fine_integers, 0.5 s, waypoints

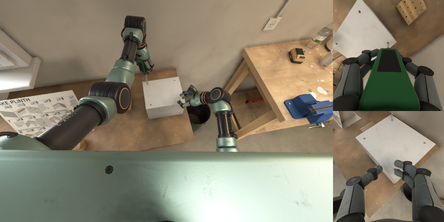R 507 -81 219, 35 63 -70, 87 -49 0, 25, tips 0 -22 146, 12 21 146, -12 21 147. L 647 128 310, 0 1 -100, 56 83 1, 35, tips 0 26 145, 12 -26 146, -12 -26 146. Base. Camera 116 0 897, 42 0 -91, 1 -100 0
50677,-8055,21854,-22225,-13026,-9395,2547,0,-2193,14562,1151,2073,14650,-1152,2056,14654,64658,12763,30963,-9186,-30018,-183,3491,0,2590,14485,1151,-2625,14614,-1152,-2597,14628,0,0,0

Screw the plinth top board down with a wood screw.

50665,-8070,21861,-22222,-13025,-9398,2601,0,-2223,14571,1152,2109,14660,-1152,2092,14664,64635,12682,30607,-9190,-30023,-25,2000,0,-1618,12130,1151,770,13127,-1152,990,12985,53,68,-4
